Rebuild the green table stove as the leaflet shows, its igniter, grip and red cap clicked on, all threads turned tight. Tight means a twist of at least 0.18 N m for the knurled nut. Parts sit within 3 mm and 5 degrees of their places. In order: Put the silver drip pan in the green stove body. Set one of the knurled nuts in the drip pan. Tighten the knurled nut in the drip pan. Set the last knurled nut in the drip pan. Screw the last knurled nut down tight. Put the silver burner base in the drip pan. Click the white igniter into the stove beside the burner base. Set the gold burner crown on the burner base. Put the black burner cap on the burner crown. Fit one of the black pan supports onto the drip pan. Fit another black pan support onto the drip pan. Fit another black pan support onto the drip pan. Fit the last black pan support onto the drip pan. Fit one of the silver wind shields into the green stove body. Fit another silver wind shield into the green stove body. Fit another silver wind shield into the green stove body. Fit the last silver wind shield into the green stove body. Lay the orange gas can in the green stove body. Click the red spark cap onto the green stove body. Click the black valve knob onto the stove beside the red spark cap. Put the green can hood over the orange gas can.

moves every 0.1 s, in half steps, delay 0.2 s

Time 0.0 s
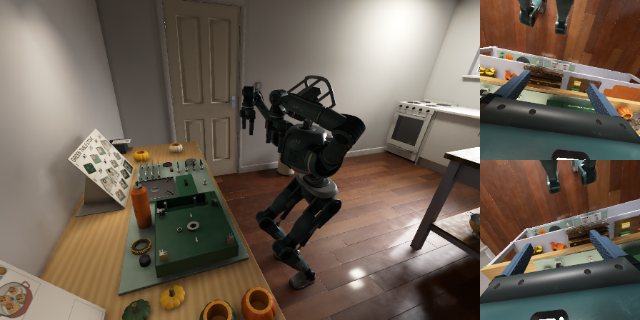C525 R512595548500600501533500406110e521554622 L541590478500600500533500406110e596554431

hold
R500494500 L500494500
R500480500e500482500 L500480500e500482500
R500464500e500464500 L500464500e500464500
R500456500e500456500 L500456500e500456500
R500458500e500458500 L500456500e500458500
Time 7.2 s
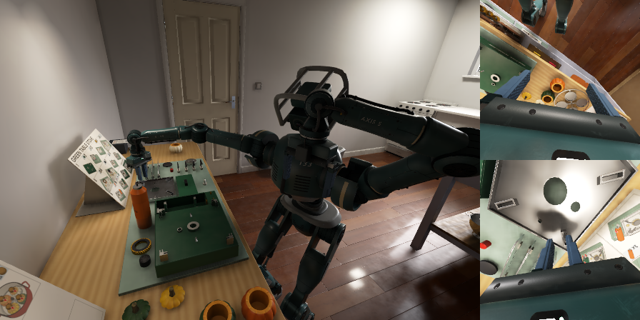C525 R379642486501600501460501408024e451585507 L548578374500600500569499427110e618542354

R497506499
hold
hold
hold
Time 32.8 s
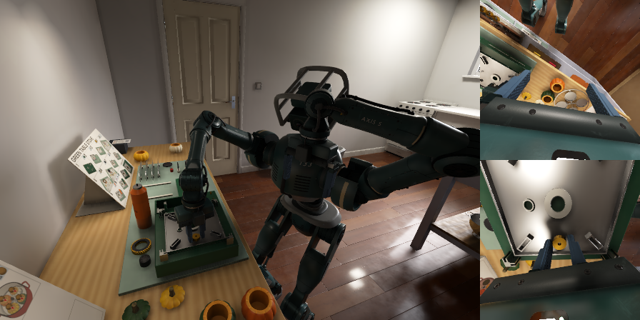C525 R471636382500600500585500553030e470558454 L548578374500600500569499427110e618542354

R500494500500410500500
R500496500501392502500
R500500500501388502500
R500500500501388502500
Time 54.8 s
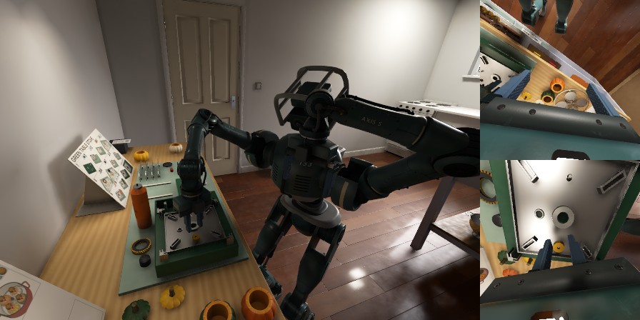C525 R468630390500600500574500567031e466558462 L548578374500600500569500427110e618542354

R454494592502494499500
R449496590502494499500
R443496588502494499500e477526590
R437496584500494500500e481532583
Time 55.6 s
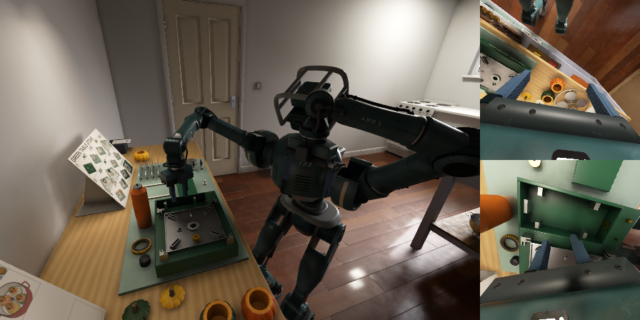C525 R446627425500600499568501573040e456563500 L548578375500600500569500427110e618542354

R416518556500494500500
R420530550501494502500
R432542540501496502500e492534510
R445550529e489538505
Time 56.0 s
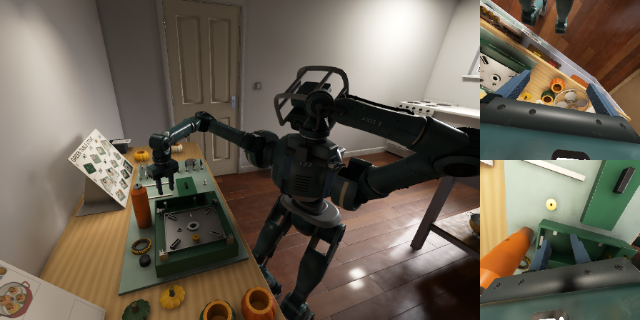C525 R425630440500600500564500577040e455570509 L548578375500600500569500427110e618542354

R463556519500498500500
R478556510500496500500
R489546505501498502500
R496530502
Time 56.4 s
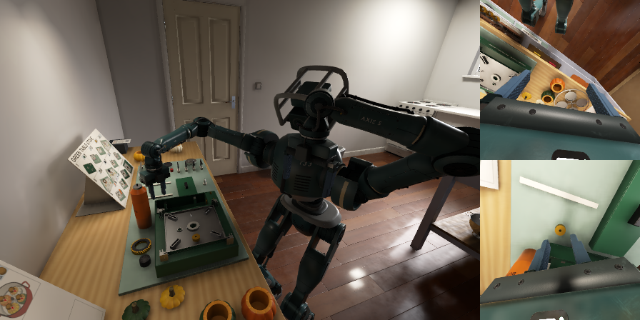C525 R415640446500600500563500578040e453578511 L548578375500600500569499427110e618541354

R500516500
R500508500
hold
hold
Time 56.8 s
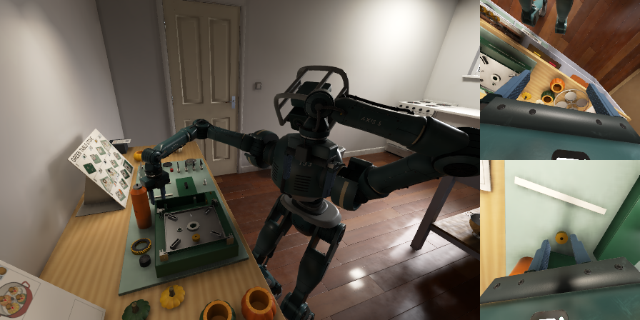C525 R414647446500600500562500578040e453580510 L548578374500600500569499427110e618542354

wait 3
R503508501
R505518502499500498500
R503524503
R501522502
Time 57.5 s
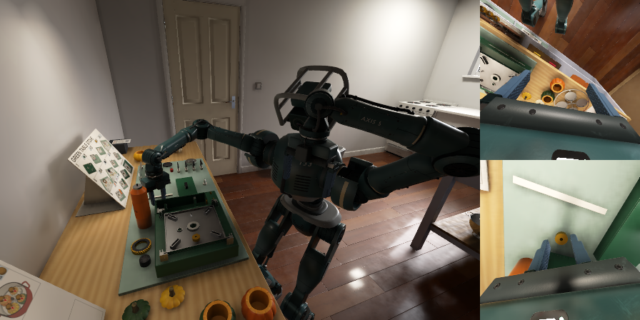C525 R414649446500600500562500578040e453581510 L548578374500600500569499427110e618542354

R500512500
R500504500
hold
R500500500500500500460
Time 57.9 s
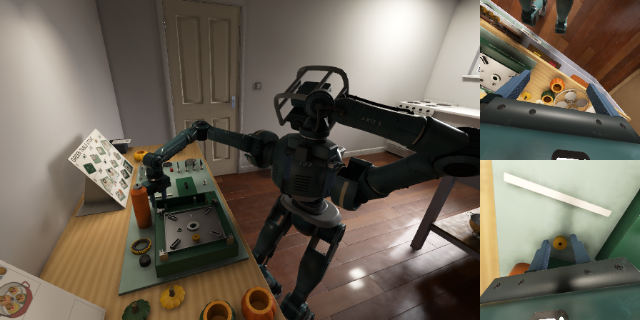C525 R415652447500600500562500578040e452582510 L548578374500600500569499427110e618542354

hold
hold
hold
hold
hold
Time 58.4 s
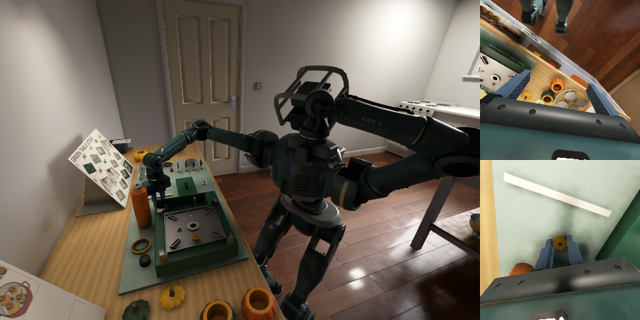C525 R415652447500600500562500578025e452582510 L548578374500600500569499427110e618542354

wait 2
R502490499
R502476499500498500500
R502460499500494500500
R505446498500492500500
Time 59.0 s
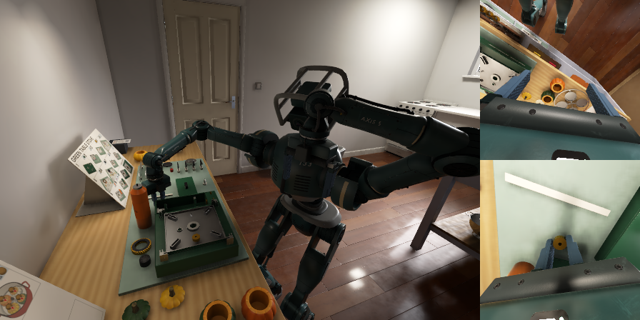C525 R415651447500600500562500578025e452582511 L548578374500600500569499427110e618542354

R511434491500488500500
R519424485500486500500
R531426477502484499500e507468490
R540436468502482499500e506468484
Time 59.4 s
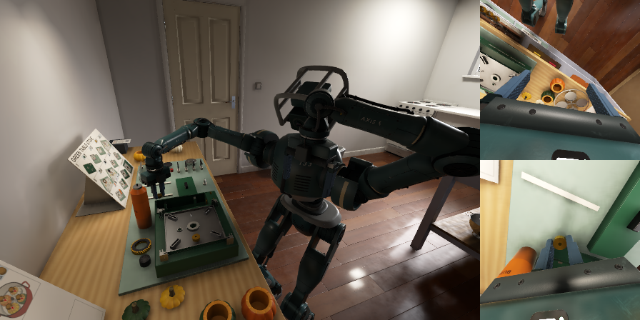C525 R416638445500600500556500583025e453579511 L548578374500600500569499427110e618542354

R552452459500480500500e504472480
R563464449499480498500
R571478443501480497500
R577490438500478500500
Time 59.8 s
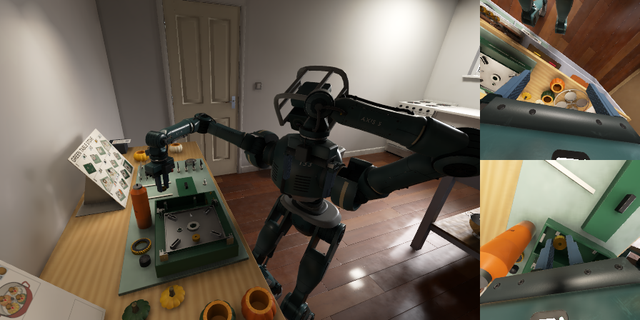C525 R427625437500600500543500590025e454572508 L548578374500600500569499427110e618542354

R579500437500478500500
R577506438499480498500
R573512443499482498500
R566514448500484500500e503488454
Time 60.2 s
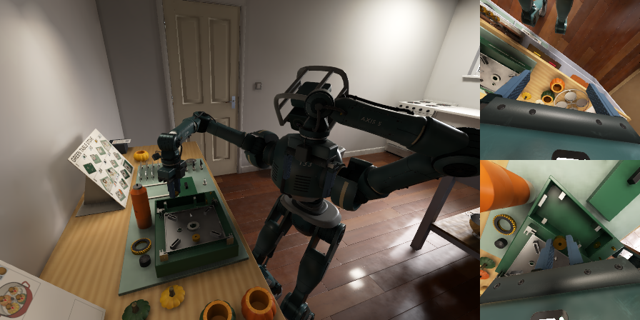C525 R444624424500600501528499596025e454568500 L548578374500600500569499427110e618542354

R552516459500488500500e504490461
R539520469499490498500e502498471
R523524483
R509522491500498500500
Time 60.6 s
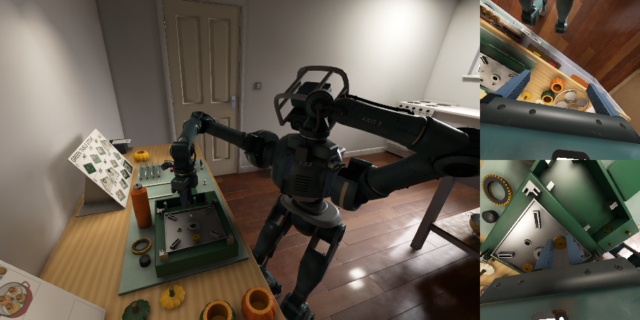C525 R457627414501600501517499598025e455566489 L548578374500600500569499427110e618542354

R503514497
R500506500
hold
hold
